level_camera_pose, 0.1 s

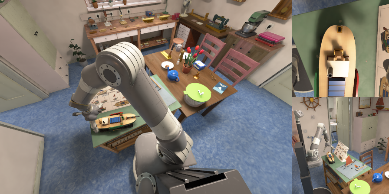R -374 711 292, -9 99 5, -17 -6 98, 152, tips 0 -89 177, 30 125 157, 0 90 179, -30 125 157. Camera 870, 0 82 58, 100 0 0
R407678323491599505483494598152t500500500i500500500m500500500r500500500

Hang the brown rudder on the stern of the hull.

R407677323t500500498i500499500m500496499
